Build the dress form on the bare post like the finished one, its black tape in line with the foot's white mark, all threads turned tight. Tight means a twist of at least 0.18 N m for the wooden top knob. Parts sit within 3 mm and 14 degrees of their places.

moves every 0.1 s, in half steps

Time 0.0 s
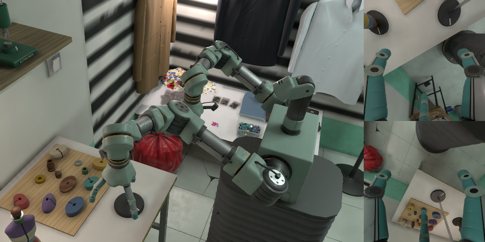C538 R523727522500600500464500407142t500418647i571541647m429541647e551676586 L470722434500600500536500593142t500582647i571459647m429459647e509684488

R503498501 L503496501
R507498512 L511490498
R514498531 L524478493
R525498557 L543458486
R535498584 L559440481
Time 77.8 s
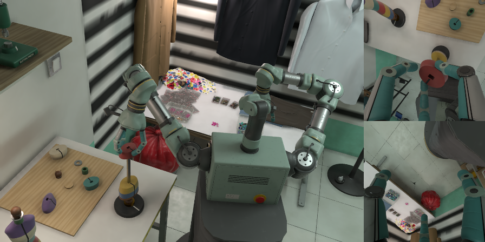C538 R604756591500600500400500502142t500418647i571541647m429541647e673707579 L467719484479594472460517590044t500533647i521488644m472483647e469695560

L501528497505502497500
L500532496511502491500
L499534494521500485500e481498476
L499536491529500478500
L498536492534500475500
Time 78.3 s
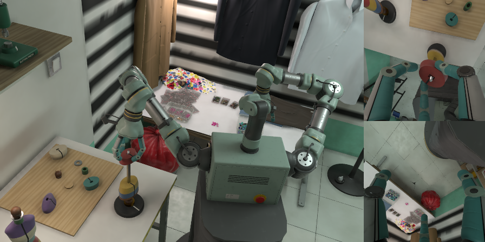C538 R604757591500600500400500502142t500418647i571541647m429541647e673707579 L467727483486597482462511592044t500533647i521488644m472483647e465695557

L498538492535500474500
L498538492535500474500
L498540492536500471500
L498540492536500471500
L499542494534500472500
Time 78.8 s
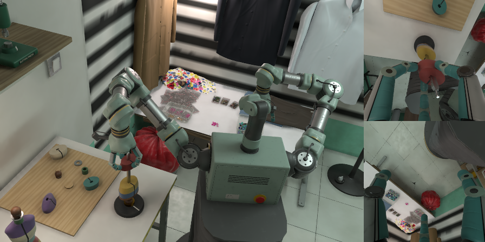C538 R604756591500600500400500502142t500418647i571541647m429541647e673707579 L466735483505600506463496593044t500533647i521488644m472483647e461691545

L499548494534500475500
L500556496530500477500
L500570496521500485500
L502578496
L503574498e462554500
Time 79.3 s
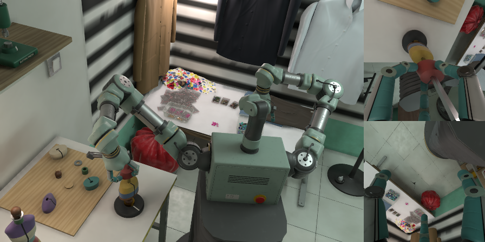C538 R604756591500600500400500502142t500418647i571541647m429541647e673707579 L466749483522593528461482590044t500533647i521488644m472483647e454694535

L502562499e470548504
L502544499
L503528498
L503514498
Lt500495499m504506499
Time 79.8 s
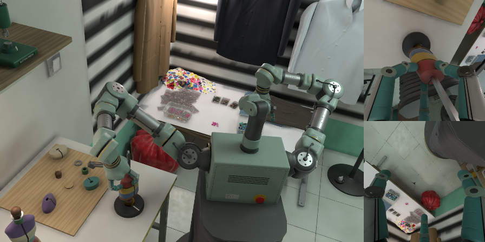C538 R604756591500600500400500502142t500418647i571541647m429541647e673707579 L466758483522593528461482590044t500533647i521488644m472483647e449701535

L501502497t500498500m501502500
Lt500501500i501500500m499500500
L499498494t500502500i502499500m498499500
L498496492t500503499i504498500m497499499
L495496489t500504500i505497501m497498500
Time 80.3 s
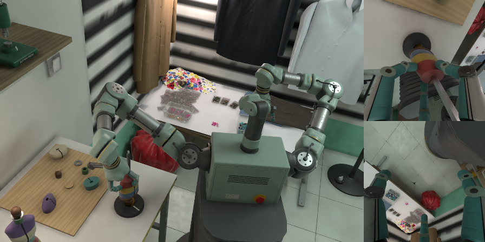C538 R604757591500600500400500502142t500418647i571541647m429541647e673707579 L466759482522593528461483590049t500536647i522487644m469482647e449702535

L495496489t500508500i513493502m493496500
Lt500506500i512493502m494497500
L500496496i510494501
hold
Li503498500
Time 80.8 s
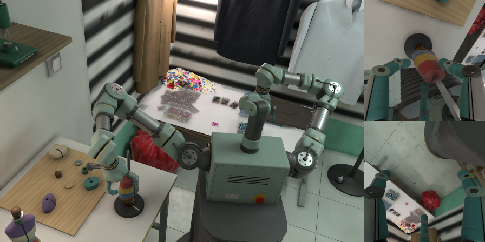C538 R604756591500600500400500502142t500418647i571541647m429541647e673707579 L465759481522593528461482590069t500543646i536480646m463478647e449701534

hold
L500496496
L489488481
L475478466t500504500i504498500m496498500
L452470445498498501500t500510500i509495500m492495500
L435470436497492499500
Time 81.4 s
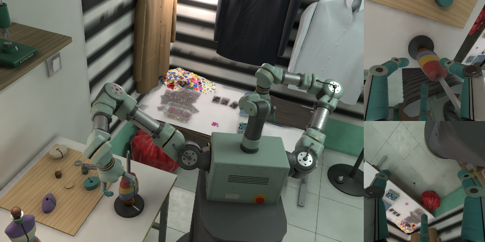C538 R604757591500600500400500502142t500418647i571541647m429541647e673707579 L461756477522594528460483590077t500547646i540477646m460477647e449699529

L430480447492480498500
L432494464486470497500
L437504482483462499500
L440512490483460499500m499500500
L443516495483458499500
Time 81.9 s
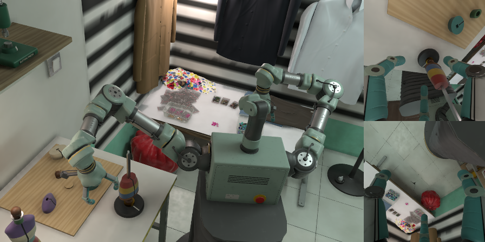C538 R604757591500600500400500502142t500418647i571541647m429541647e673707579 L446755469518596523442492581089t500553646i546474646m455474647e448697523

L442520498485458498500
L445524506485458498500
L448526515486458499500
L456526527484458500500
L461526536485458502500
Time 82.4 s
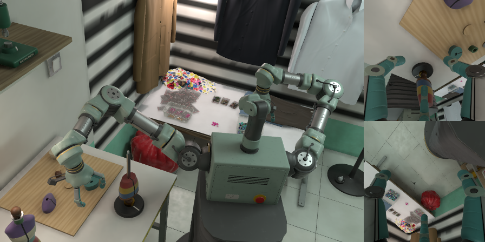C538 R604756591500600500400500502142t500418647i571541647m429541647e673707579 L434760470514597517421501561089t500553646i546474646m455474647e447700527

L470524544485458502500
L479524550488458503500
L488524554488458503500
L493524558488458503500
L500524558488456503500
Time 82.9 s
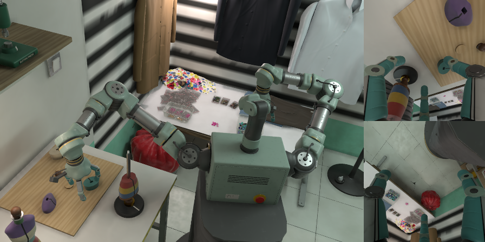C538 R604756591500600500400500502142t500418647i571541647m429541647e673707579 L428766481508599510406505533089t500553646i546474646m455474647e450703540

L503524559489456505500
L509524558490456503500
L511522557491458505500
L515522556491458505500
L515520556491460505500
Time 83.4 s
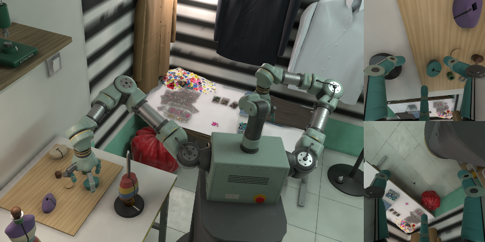C538 R604756591500600500400500502142t500418647i571541647m429541647e673707579 L429772494503600504400503500089t500553646i546474646m455474647e457706556

L517520551493468504500e538522566
L515516544495478503500
L509510527
hold
hold
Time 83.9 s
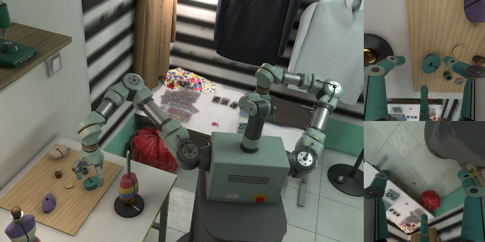C538 R604757591500600500400500502142t500418647i571541647m429541647e673707579 L432776504500600499402500481089t500553646i546474646m455474647e463709565

hold
hold
L503520498501498502500
L504542500
L503560501
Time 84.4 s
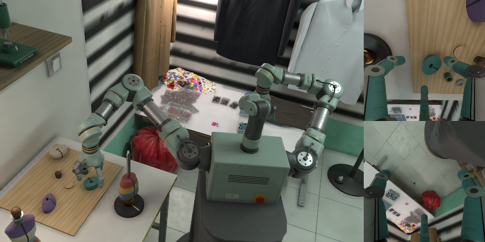C538 R604757591500600500400500502142t500418647i571541647m429541647e673707579 L432779504500600500402500480089t500553646i546474646m455474647e462710565

L502560499
L502548499
L503536498t500496500i496502500m504502500
L502522499t500488500i490506500m510506500
L502514499t500496500i495503500m505503500
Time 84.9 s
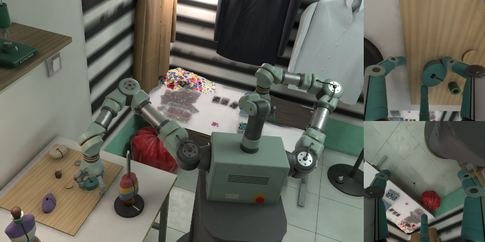C538 R604756591500600500400500502142t500418647i571541647m429541647e673707579 L432790504500600500402500480082t500548646i542476646m458476647e460716565

Lt500498500m502501500
Lt500499500i499500500m501501500
Lt500495500i495503500m506503499
Lt500491499i490505499m510506498
hold
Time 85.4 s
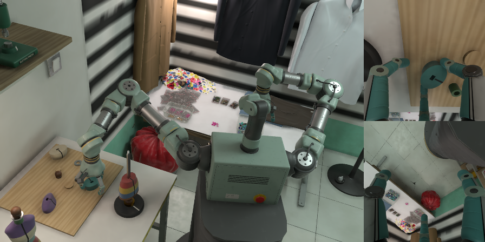C538 R604756591500600500400500502142t500418647i571541647m429541647e673707579 L432791504500600500402500480071t500545647i535479646m462477646e460716565

Lt500491499i493504499m509507499
Li496503499m507509499
L501496497
L501486497m506510499
L501472497t500493499i501500500
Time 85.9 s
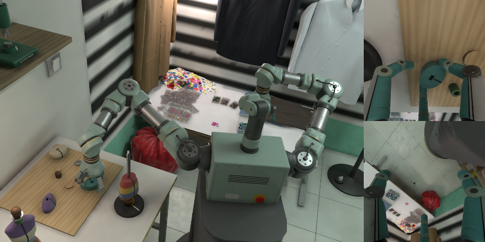C538 R604757591500600500400500502142t500418647i571541647m429541647e673707579 L432791504500600500402500480064t500543647i528484645m464476647e460716565

L502454499500506500500t500494499i502499501m505509499
L503440498500514500500m505509499
L503440498500526500500t500495499
L503444498500536500500
L503448498500542500500t500494499
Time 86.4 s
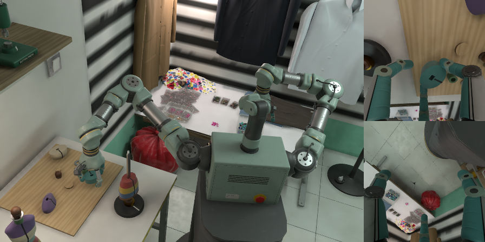C538 R604757591500600500400500502142t500418647i571541647m429541647e673707579 L432780504500600500400500493066t500544647i530483646m463477647e462711565

L503450498500544500500t500492499i499501499m507510498e510486501
L505452497502546499500i498501499e508488502
L507452496502546499500
L507452496500546500500
L509452495500546500500
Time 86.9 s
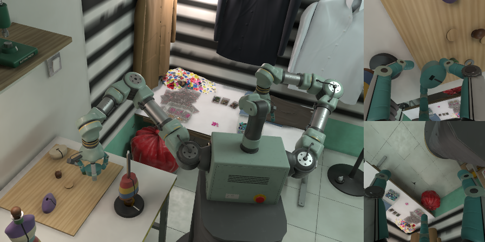C538 R604756591500600500400500502142t500418647i571541647m429541647e673707579 L433770504500600500404500527064t500543647i529484645m463477647e464707565

L509452495500546500500
L510452494500546500500
L510452494500544500500
L512452493500544500500
L512452493500546500500
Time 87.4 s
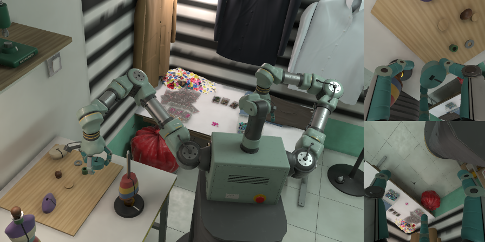C538 R604756591500600500400500502142t500418647i571541647m429541647e673707579 L435760503500600500419500558064t500543647i528484645m463477647e467702564

L513452494500546500500
L513452494500546500500
L513452494502546499500
L514454492502546499500
L514454492500544500500t500493499i501499501m506510499
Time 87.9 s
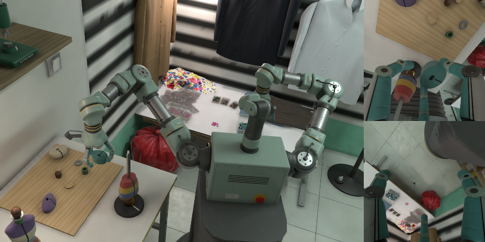C538 R604757591500600500400500502142t500418647i571541647m429541647e673707579 L437750502500600500444500583064t500543647i528484645m463477647e469697562

L514452492500544500500
L515452493500546500500
L515452493500546500500i499500500m507510498
L516454492499546498500
L516454492500544500500
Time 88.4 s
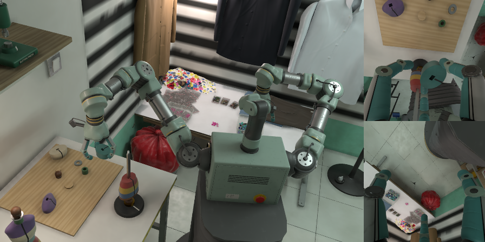C538 R604757591500600500400500502142t500418647i571541647m429541647e673707579 L440740501501600500475500597065t500543647i529483646m462477647e473691560

L516454492500544500500
L515454491502546499500
L515454491502546499500
L515454491500546500500
L518454491500544500500
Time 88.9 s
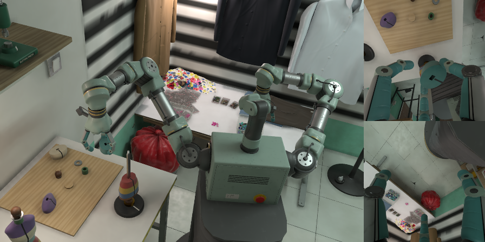C538 R604756591500600500400500502142t500418647i571541647m429541647e673707579 L443730499501600500510500600065t500544647i529483646m462477647e477685558

L518454491500546500500e519480493
L518454491500546500500
L520456490500546500500
L522456489502544499500
L524456490502544499500
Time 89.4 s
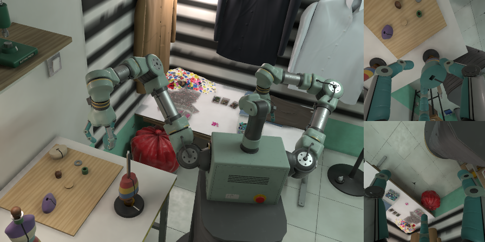C538 R604757591500600500400500502142t500418647i571541647m429541647e673707579 L447721498501600500543500590065t500544647i529483646m462477647e481679555

L523458488500546500500i501500500m506509499
L526460489500546500500
L528462488500546500500
L531466486502544499500m507509498
L536470483500546500500t500492499i499501500m508510498
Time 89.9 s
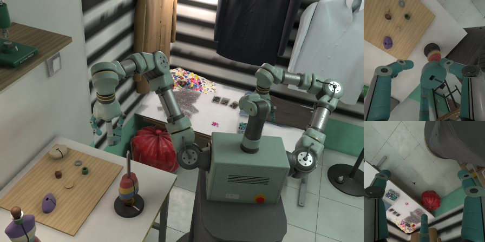C538 R604757591500600500400500502142t500418647i571541647m429541647e673707579 L452713496501600500571499570066t500543647i529483646m461477647e487674552

L540478481500546500500
L542486481500544500500i499501499
L542494481501540497500
L544500480501532497500
L542502481500522500500t500493499i501499500m507509498
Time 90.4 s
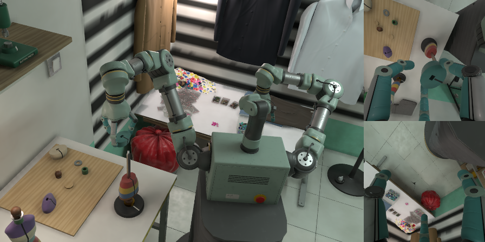C538 R604757591500600500400500502142t500418647i571541647m429541647e673707579 L460710492501600500589499546064t500543647i528484645m462477647e491671550

L539502483500510500500
L528500488
hold
Lt500492498i499500500m508510498
L501498497
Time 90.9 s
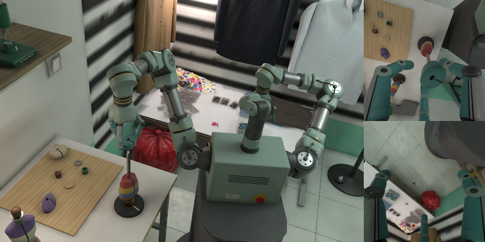C538 R604757591500600500400500502142t500418647i571541647m429541647e673707579 L466711490501600500592499540065t500543647i529483645m462477647e492671551

hold
hold
hold
L502510499499504503500
L502522499500508504500
L502528499500508504500
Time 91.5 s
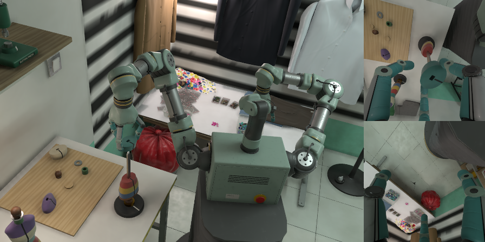C538 R604757591500600500400500502142t500418647i571541647m429541647e673707579 L466714490500600499593500538064t500543646i528483645m462477647e492671552

L503524498
L503518498
L503514498
L501512497
L501512497
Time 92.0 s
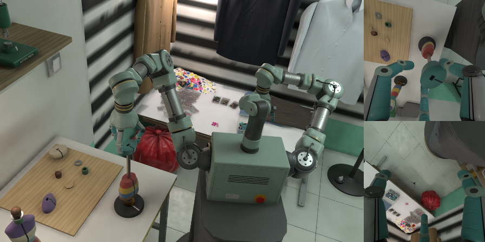C538 R604756591500600500400500502142t500418647i571541647m429541647e673707579 L466718490499600499593501536064t500543646i528483645m462477647e490673553

L501516497
L501518497
L502520499
L503522498
L503528498499502498500
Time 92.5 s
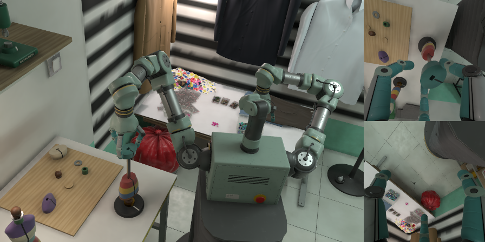C538 R604757591500600500400500502142t500418647i571541647m429541647e673707579 L466723490499600499593501536064t500543646i528483645m462477647e488675555

L501534497497500495500
L497544499490500487500
L497552502482500478500
L497560502478500471500
L498566501477500470500
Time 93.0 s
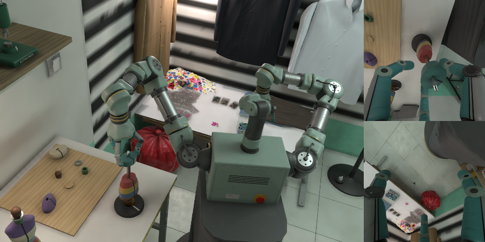C538 R604756591500600500400500502142t500418647i571541647m429541647e673707579 L466732490511599490593493536065t500544646i528483645m461478647e480685561

L497578499478500471500
L499588498480500475500
L502582499485500483500
L502566499
L502544499
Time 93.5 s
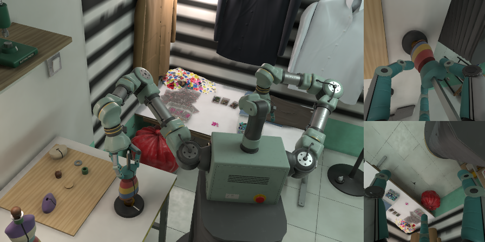C538 R604757591500600500400500502142t500418647i571541647m429541647e673707579 L466749490527594477591483538065t500544646i528483645m461478647e471703569

L501528497500500500500
L501514497
L501506497t500494500m507506499
Lt500498500m502502500
L500500500t500501500i501500500m499500500
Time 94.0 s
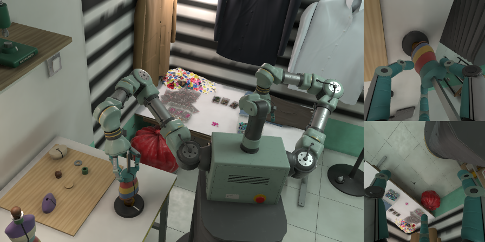C538 R604756591500600500400500502142t500418647i571541647m429541647e673707579 L465753490527594477591483538065t500544647i528483645m461477647e470705569

L497498502t500502500i502499500m498499500
L495496503t500503500i504498500m497499500
L493496504t500504500i504497500m496498500
L493496504t500508500i514492501m493496500
L497496502t500506500i514492502m495497500
